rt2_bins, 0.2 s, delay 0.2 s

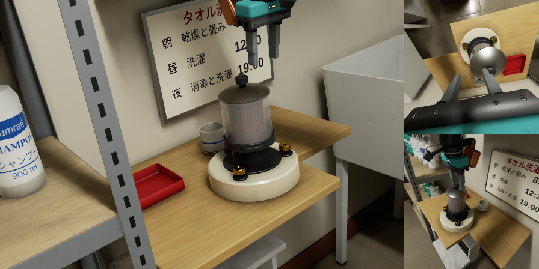R 680 18 288, 13 -1 -99, 6 100 0, 50. Camera 59 667 518, 74 -54 -40, -64 -75 -16

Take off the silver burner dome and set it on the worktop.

0 131 134 125 128 128 128 140
